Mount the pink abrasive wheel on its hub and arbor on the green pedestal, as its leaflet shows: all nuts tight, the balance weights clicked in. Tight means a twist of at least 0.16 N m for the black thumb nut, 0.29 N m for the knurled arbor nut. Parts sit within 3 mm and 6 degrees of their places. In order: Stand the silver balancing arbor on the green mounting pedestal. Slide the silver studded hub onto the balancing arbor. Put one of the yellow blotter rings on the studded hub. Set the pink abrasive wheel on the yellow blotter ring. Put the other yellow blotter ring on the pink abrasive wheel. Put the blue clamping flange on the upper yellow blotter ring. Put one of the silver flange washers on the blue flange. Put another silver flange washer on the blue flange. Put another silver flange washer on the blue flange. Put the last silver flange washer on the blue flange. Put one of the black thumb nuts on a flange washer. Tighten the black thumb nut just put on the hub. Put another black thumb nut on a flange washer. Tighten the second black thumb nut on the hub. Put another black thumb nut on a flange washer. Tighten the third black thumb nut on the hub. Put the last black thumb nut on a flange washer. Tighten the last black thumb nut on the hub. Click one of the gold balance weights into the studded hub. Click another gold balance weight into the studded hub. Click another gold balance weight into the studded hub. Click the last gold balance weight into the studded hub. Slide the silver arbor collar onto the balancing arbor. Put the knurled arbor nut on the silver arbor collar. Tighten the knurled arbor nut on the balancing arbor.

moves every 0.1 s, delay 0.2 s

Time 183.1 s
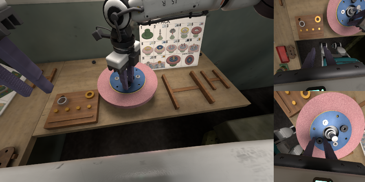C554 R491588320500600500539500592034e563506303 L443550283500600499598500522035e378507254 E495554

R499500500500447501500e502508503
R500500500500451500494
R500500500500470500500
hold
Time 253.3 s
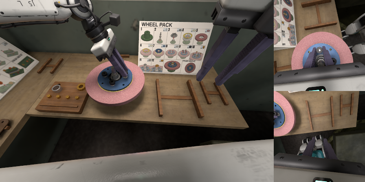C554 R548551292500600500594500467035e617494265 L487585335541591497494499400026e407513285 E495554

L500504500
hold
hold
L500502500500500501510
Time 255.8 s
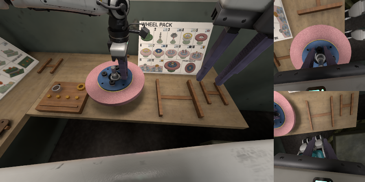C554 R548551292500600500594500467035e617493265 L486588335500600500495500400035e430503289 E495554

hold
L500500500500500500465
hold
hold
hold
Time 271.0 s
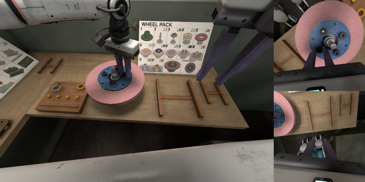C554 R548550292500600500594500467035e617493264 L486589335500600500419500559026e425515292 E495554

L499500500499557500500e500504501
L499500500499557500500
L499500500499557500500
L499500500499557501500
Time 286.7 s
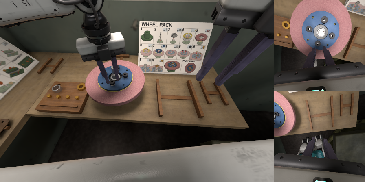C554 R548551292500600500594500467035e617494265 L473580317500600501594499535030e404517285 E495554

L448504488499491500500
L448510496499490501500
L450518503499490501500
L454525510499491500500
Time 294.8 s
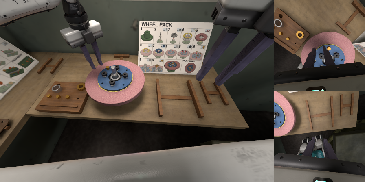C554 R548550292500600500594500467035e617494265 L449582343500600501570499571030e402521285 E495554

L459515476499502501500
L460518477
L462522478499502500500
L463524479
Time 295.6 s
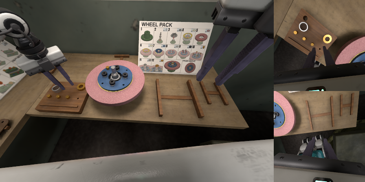C554 R548550292500600500594500467035e617494265 L414598323501600500574500568030e375529259 E495554

L495511497
hold
L500500500
hold
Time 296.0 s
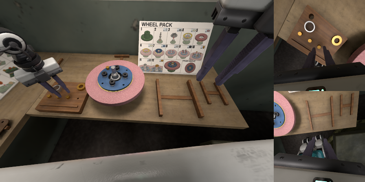C554 R548550292500600500594500467035e617494265 L408606319501600500574499567030e372532254 E495554

L500501500
L500509500
L500518499499501501500
L499520499e501502502
L499517501
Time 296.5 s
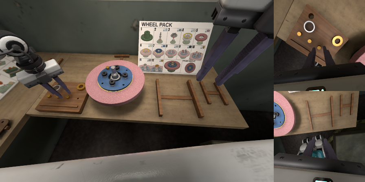C554 R548550292500600500594500467035e617493265 L407609319500600500574500567030e372533254 E495554

L500510500
hold
hold
L500499500501500500470
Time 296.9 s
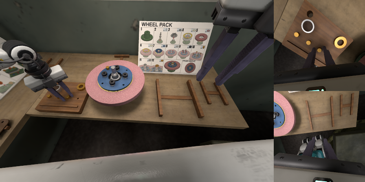C554 R548551292500600500594500467035e617493265 L407615319500600499575501566030e372534255 E495554

hold
hold
hold
hold
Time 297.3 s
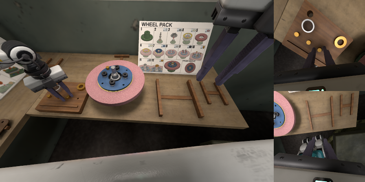C554 R548551292500600500594500467035e617493265 L407615319500600500575500566030e372534254 E495554

hold
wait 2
L503487501
L507473501
L520465501500499500500
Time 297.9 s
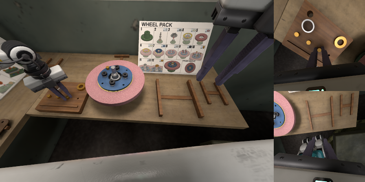C554 R548551292500600500594500467035e617493265 L407614319500600500575500566016e372534254 E495554

L531462501
L537461501499499500500
L540463502e515482521
L542465502500499500500e518480522
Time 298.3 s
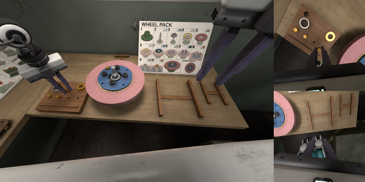C554 R548551292500600500594500467035e617493265 L418598320499600500574500567016e374530258 E495554

L543467502500498500500
L545472502
L548477502500498499500
L551484502
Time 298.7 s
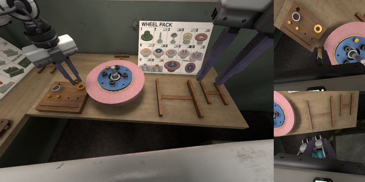C554 R548550292500600500594500467035e617493265 L437583321499600500572501569016e382522268 E495554

L553490502500499500500e535487526
L553499502500499500500e537490525
L553506503500499499500
L550512502500498499500
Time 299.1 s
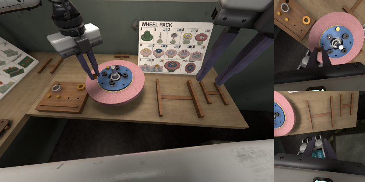C554 R548550292500600500594500467035e617493265 L460577322499600500571501570016e396516279 E495554

L546514502
L534517502
L521517501
L509511500
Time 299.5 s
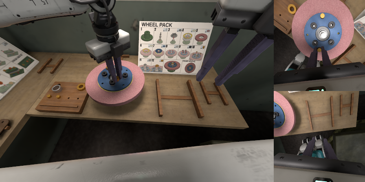C554 R548551292500600500594500467035e617493265 L481582322499600499570501572016e413516289 E495554

L502503500
hold
hold
L500504501
L500509501501500500500
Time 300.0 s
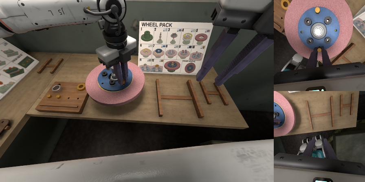C554 R548551292500600500594500467035e617494265 L485586323500600500569501572016e417518291 E495554

L500511500
L499511500
L500512500
L500510500
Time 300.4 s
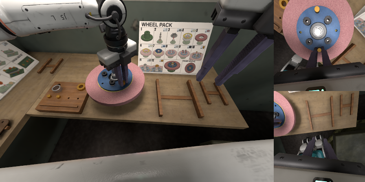C554 R548551292500600500594500467035e617494265 L485589323500600500569500572016e417520292 E495554

L500510501
hold
hold
L500504500
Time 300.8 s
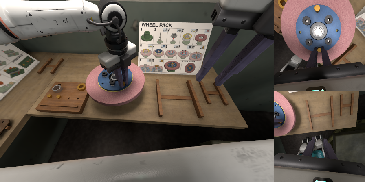C554 R548551293500600500594500467035e617494265 L485591323500600501569500572016e417521292 E495554

L500498500
L500497500
hold
hold
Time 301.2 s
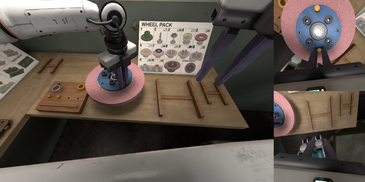C554 R548551292500600500594500467035e617494264 L485590323500600500569500572016e417520292 E495554

hold
L500499501
L500500501500500500510
hold
L500500500
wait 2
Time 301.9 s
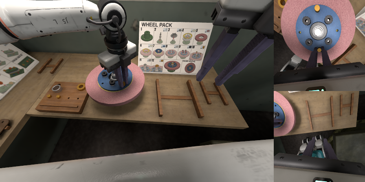C554 R548551292500600500594500467035e617494265 L485591323500600500569500572016e417521292 E495554

hold
hold
hold
L498488500
L493478500500499500504
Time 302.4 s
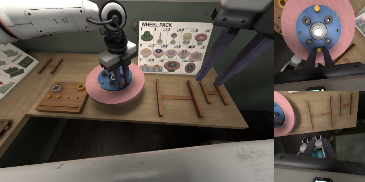C554 R548551292500600500594500467035e617494265 L485590323500600500569500572026e417521292 E495554

L476479499500498500500e481487489
L459486498500498500500
L450492498500497500500
L448497498499497500500
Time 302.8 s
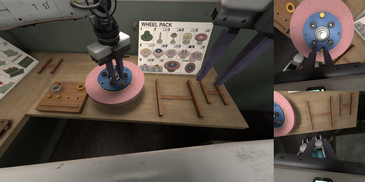C554 R548551292500600500594500467035e617493265 L477582323500600501568500573028e413516289 E495554

L448501499499497500500
L449503499500497501500
L449506498500497501500
L449509498499497500500e472507474
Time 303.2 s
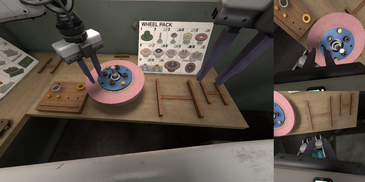C554 R548550292500600500594500467035e617493264 L454581322501600501565499576030e395518279 E495554

L450511499499497500500e475506474
L451513499500497501500
L451517498500497501500
L452518498500497501500
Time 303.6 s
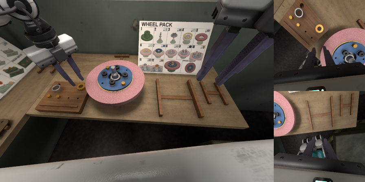C554 R548550292500600500594500467035e617494264 L432586321501600500561499579030e382521267 E495554

L453519499500497501500
L455521499500497500500
L458523499500497500500
L462523499500497501500
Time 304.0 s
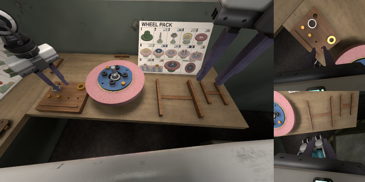C554 R548550292500600500594500467035e617494265 L410594320500600500557500582030e374527257 E495554

L473521499
L483518500
L492511500
hold
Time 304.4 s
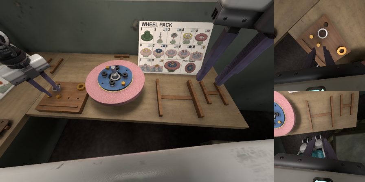C554 R548550292500600500594500467035e617494265 L396604320500600500555500584030e370531250 E495554

hold
hold
L500510501
L500519502500499500500e501501502
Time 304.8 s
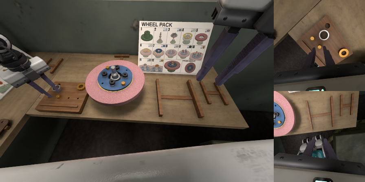C554 R548550292500600500594500467035e617493265 L394606320500600500555500584030e370532249 E495554

L500521501
L501517501
L501510500
L500503500
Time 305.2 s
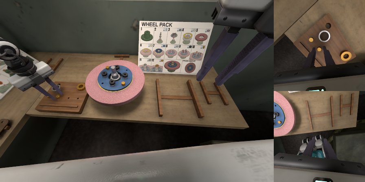C554 R548550292500600500594500467035e617493265 L394613320500600500554500584030e370533250 E495554

hold
L500500500501500500470
hold
hold
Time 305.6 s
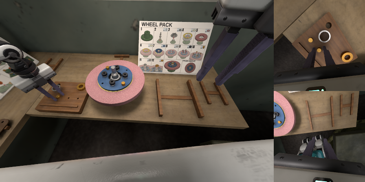C554 R548550292500600500594500467035e617493265 L394615320500600500554500584030e370534251 E495554

hold
hold
hold
hold
